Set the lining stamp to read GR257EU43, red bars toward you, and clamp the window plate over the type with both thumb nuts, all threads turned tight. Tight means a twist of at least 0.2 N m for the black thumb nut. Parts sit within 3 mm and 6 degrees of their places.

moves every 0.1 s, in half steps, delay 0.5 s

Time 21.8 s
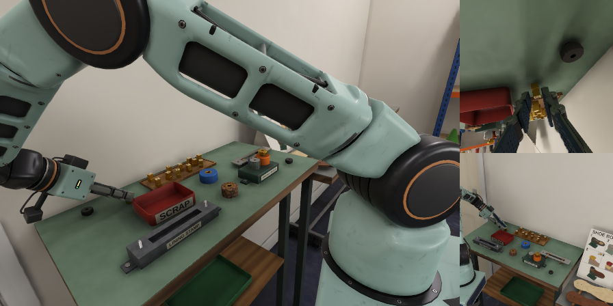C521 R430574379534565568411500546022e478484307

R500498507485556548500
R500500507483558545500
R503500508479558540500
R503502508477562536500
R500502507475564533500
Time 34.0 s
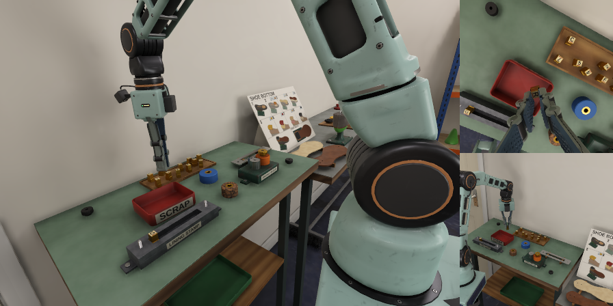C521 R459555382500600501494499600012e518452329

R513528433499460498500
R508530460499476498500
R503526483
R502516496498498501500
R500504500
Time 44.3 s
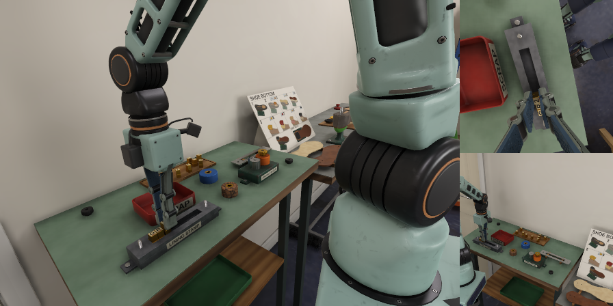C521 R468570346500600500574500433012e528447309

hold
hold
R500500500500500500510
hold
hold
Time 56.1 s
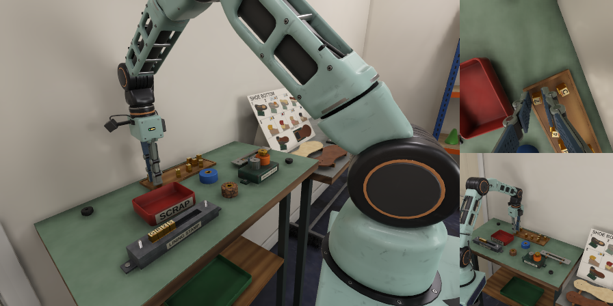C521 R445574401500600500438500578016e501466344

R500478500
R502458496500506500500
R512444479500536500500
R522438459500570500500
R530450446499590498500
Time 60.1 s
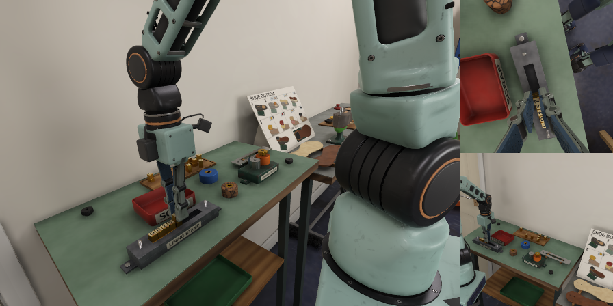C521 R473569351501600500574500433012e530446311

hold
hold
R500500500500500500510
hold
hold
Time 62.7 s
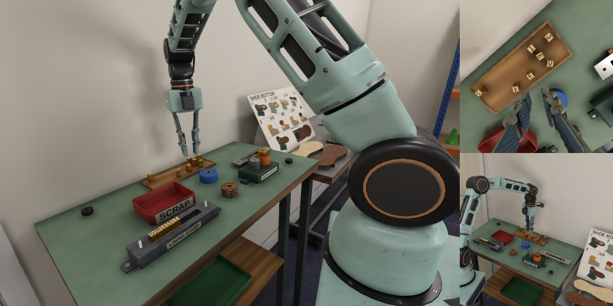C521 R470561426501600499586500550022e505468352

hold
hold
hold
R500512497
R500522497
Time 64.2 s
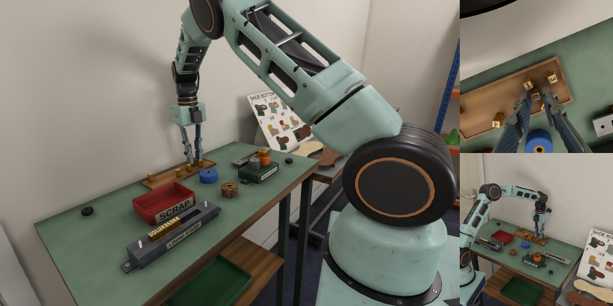C521 R470574436501600500575499566022e502475359

hold
R500498500
R500480500
R500460500500498500500
R501444494500496500500
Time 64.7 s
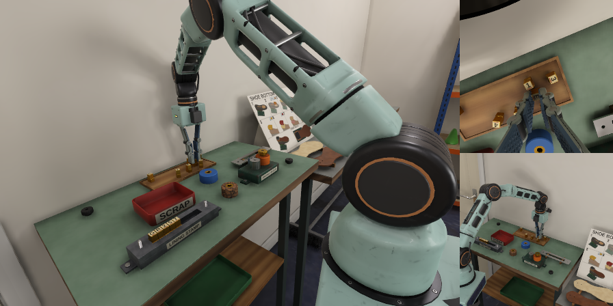C521 R470574436501600500575499566012e502475359

R501440482500488500500
R503446446500468500500
R507454411500450500500
R510466391500438500500
R509478387499434498500
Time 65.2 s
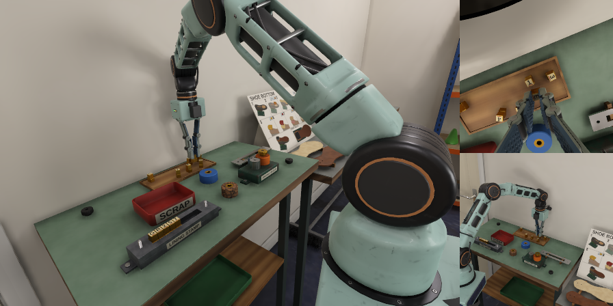C521 R470568436501600500575499567012e503474359

R509488390498436497500
R508492385498434497500
R509494383497432500500
R510498384497432500500
R509504387497432500500
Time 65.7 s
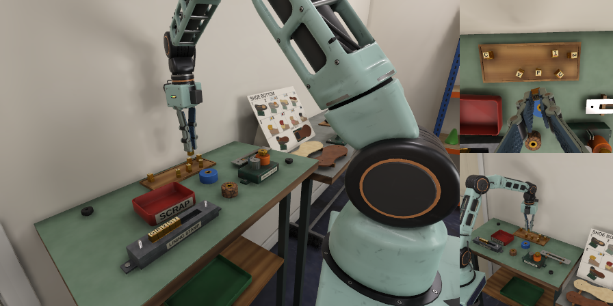C521 R471556416500600501542499591012e512459345

R508508388499434498500
R509514390499438498500
R508518395497440500500
R507526414497450500500
R506530434497460500500
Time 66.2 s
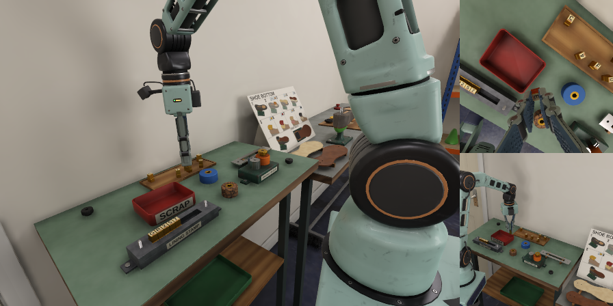C521 R473554381500600501472499596012e531447326

R502530462498478501500
R501526484500492500500
R500514497
R500504500
hold
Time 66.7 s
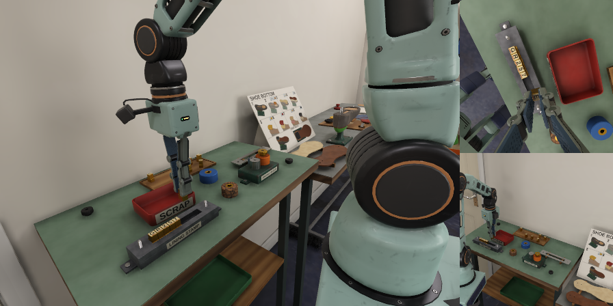C521 R475560356500600501429500570012e540444319

hold
R500502500
R501506502
R501508502
R500508500
R499510498
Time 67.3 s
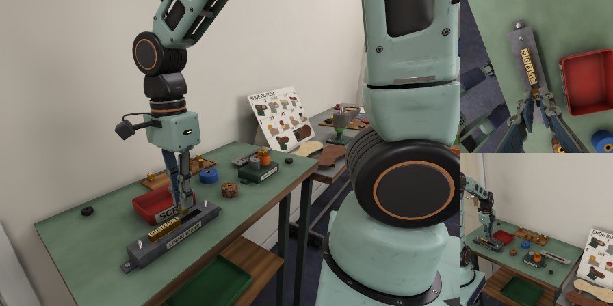C521 R475564354500600501426500567012e539444320

R499510498
R500510500
R500510500
R500510500
R500510500
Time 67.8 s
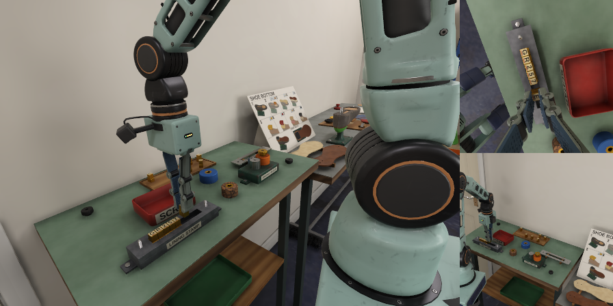C521 R475566354500600501426500567012e538444320

R500510500
R500510500
R500508500
R500508500
R500506500
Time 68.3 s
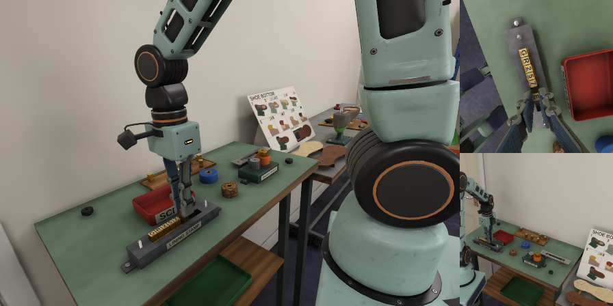C521 R475569354500600501426500567012e536445321

hold
R500500500
hold
hold
R500500500500500500510
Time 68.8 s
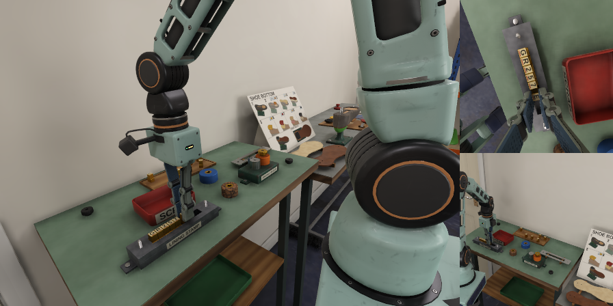C521 R475571354500600501426500567012e535445321

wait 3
R500490500
R500470500
R501456522500506500500
R499452557500516500500
R500458589500524500500
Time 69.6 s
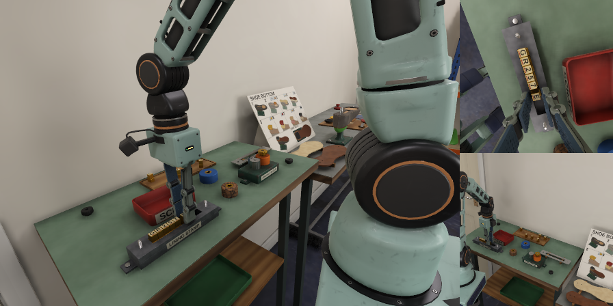C521 R475571354500600501426500567022e534445321

R501470608500528500500
R502482615500532500500
R500490616500534500500
R502494615500532500500e449522542
R502498615500532500500
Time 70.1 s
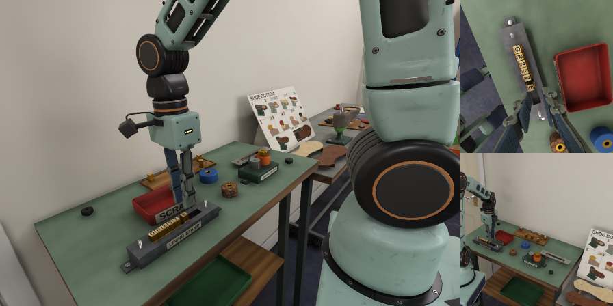C521 R475562362500600501432500573022e537445322

R500502616503532500500
R502508615503532500500
R502512612503532500500
R500518609503530500500
R500524596501528502500
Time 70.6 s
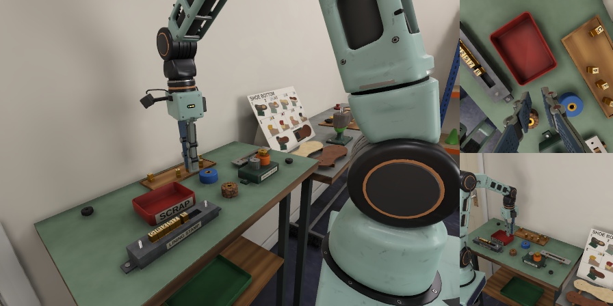C521 R476558393500600499457501590022e524450334

R501530576501522502500
R500532552503514500500
R500530524
R500520507503502500500
R500508500
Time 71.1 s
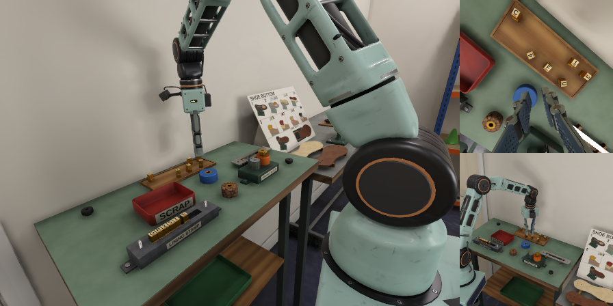C521 R477561424501600500485501599022e513463352

R499502498500500500500
hold
hold
R500510500
R500520500
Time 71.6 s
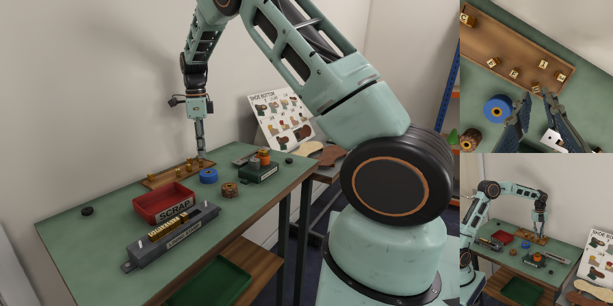C521 R477568434500600500495500600022e510468358

R500524500
R500518500
R500512500
R500508500500500500478
hold
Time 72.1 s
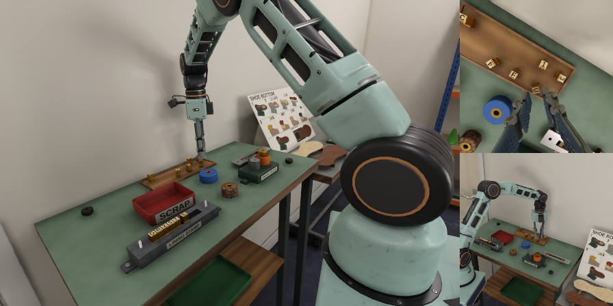C521 R477570434500600500495500600022e510469358

R500502500
hold
hold
hold
R501498502
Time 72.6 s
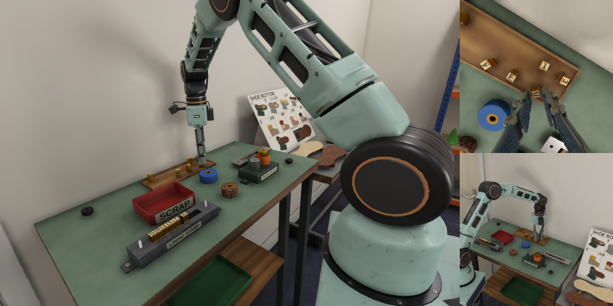C521 R477573434500600500494500600022e509469359

R500482500
R499460496
R500444470500492500500
R503438443500482500500
R502446414500474500500
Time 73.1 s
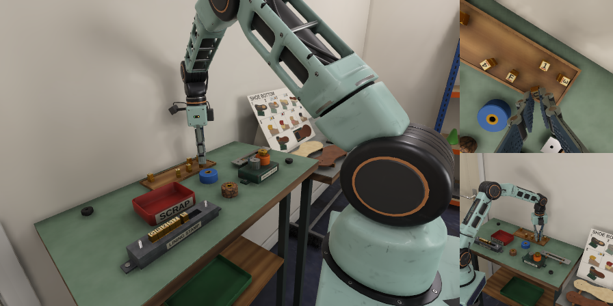C521 R477574434500600500495500600012e509469359

R504460396499470498500e535446425
R503474389499468498500
R505482388499468498500
R505488388497466500500
R502492387497466500500
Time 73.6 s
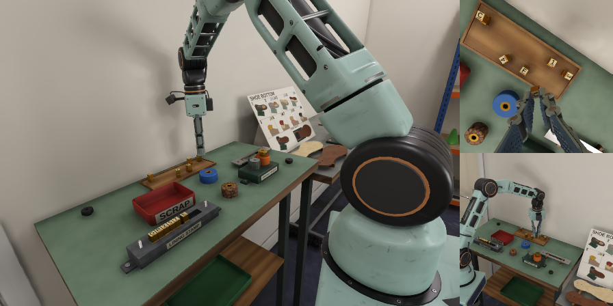C521 R477563427500600500488500599012e513463352

R502498387499466498500
R503502384499466498500
R503508389497468500500
R504516396497470500500
R504524413497474500500
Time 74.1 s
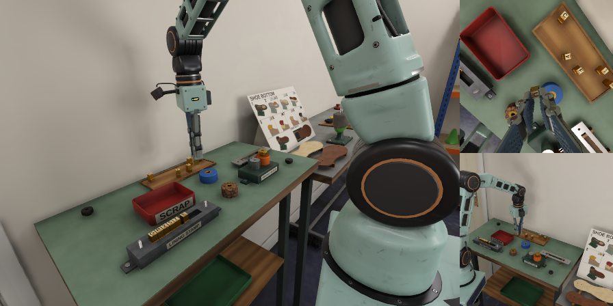C521 R478555395500600501456499590012e529448330

R502530434497480500500
R501530464497490500500
R499526486500496500500
R500514497
hold
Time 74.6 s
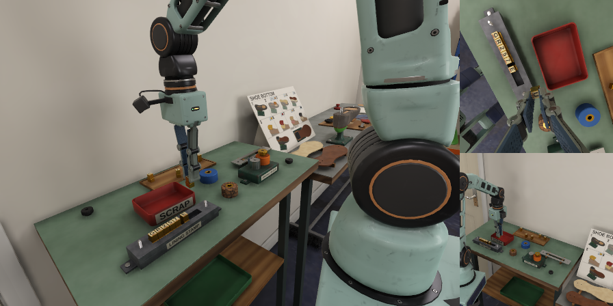C521 R478557367500600501433499574012e540444321

hold
R500500500
hold
R500504500
R500508500
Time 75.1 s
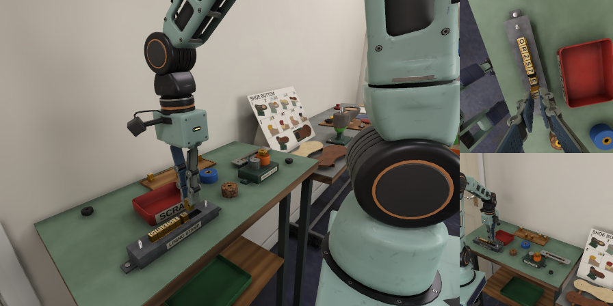C521 R479564358500600500426500567012e540444320

R500510500
R500510500
R500510500
R499510498
R499508498
R500508500
R500510500
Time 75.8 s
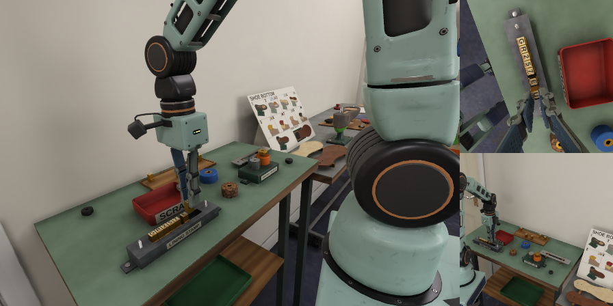C521 R479565358500600500426500567012e539444320

R500510500
R498508497
R495508496
R494506495
R493504493
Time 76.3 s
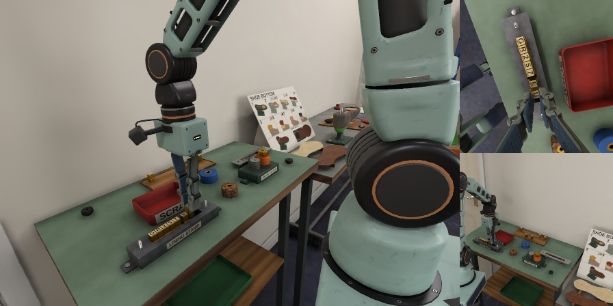C521 R479568357500600500426500567012e537444321

R493502493
R495504496
R499506498
R500504500
hold
